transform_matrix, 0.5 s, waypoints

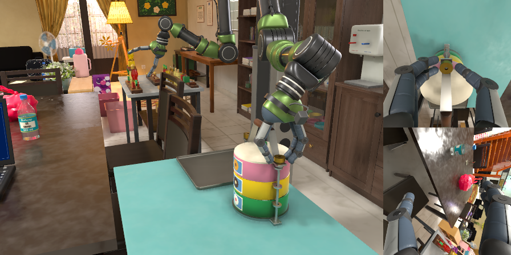R 475 -304 1087, 79 -17 -59, 58 -12 80, 126, tips 0 -75 146, 12 74 147, -12 74 147. L 311 775 983, 0 0 -100, 99 -11 0, 31, tips 0 24 145, 12 -24 146, -12 -24 147. Base. Camera 696 1388 1288, -26 -91 -31, -96 28 -3
right matrix: 0.210 0.580 0.787 0.475 0.978 -0.123 -0.170 -0.304 -0.001 0.805 -0.593 1.087; gripper: 0.126; thumb: 0.000 -0.075 0.146; index: 0.012 0.074 0.147; middle: -0.012 0.074 0.147
left matrix: 0.109 0.994 -0.002 0.311 0.994 -0.109 -0.001 0.775 -0.001 -0.002 -1.000 0.983; gripper: 0.031; thumb: 0.000 0.024 0.145; index: 0.012 -0.024 0.146; middle: -0.012 -0.024 0.147
base: 0.000 0.000 0.000

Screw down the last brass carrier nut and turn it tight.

right matrix: 0.210 0.580 0.787 0.475 0.978 -0.124 -0.170 -0.304 -0.001 0.805 -0.593 1.087
left matrix: 0.109 0.994 -0.003 0.311 0.994 -0.109 -0.001 0.775 -0.001 -0.003 -1.000 0.983; gripper: 0.022; thumb: 0.000 0.020 0.145; index: 0.012 -0.020 0.146; middle: -0.012 -0.019 0.147
